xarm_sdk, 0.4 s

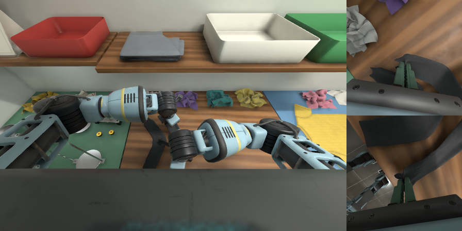R 296 -24 850, 11 0 -99, 96 -24 10, 5. L 491 26 850, 29 1 -96, -75 -63 -23, 3. Base. Head 0 54. Camera 156 0 1361, 58 0 -81, 0 -100 0
right.set_servo_cartesian([295.7, -24.1, 849.7, 174.1, -1.3, 76.1])
right.set_gripper_position(38)
left.set_servo_cartesian([491.4, 25.8, 850.1, -166.4, -10.0, -52.4])
left.set_gripper_position(24)
base.move(0.0, 0.0, 0.0)
head.move(0.1, 54.4)

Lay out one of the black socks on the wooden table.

right.set_servo_cartesian([294.7, 22.2, 850.8, 174.2, -1.7, 74.1])
right.set_gripper_position(53)
left.set_servo_cartesian([493.1, 63.9, 852.6, -165.8, -9.4, -54.5])
left.set_gripper_position(2)
head.move(0.0, 54.3)
